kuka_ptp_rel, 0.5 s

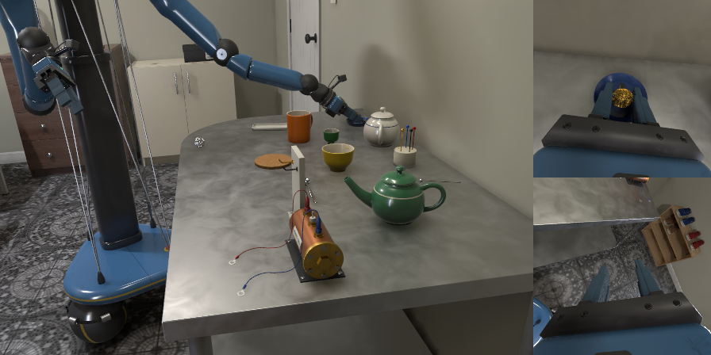R joints 2 -4 139 9 -87 122, 506 -194 226, 74 13 -66, 61 -54 58, 46. L joints 46 38 37 -21 -23 -155, 563 760 24, 46 67 -59, 83 -56 0, 33. Torso joints 674. Base. Camera 1703 -397 457, -77 51 -38, 56 83 -5

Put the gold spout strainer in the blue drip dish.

L: PTP_REL {A1 -0.03, A2 -0.02, A3 0.14, A4 -0.28, A5 -0.17, A6 0.36}
L: GRIP(44.5)
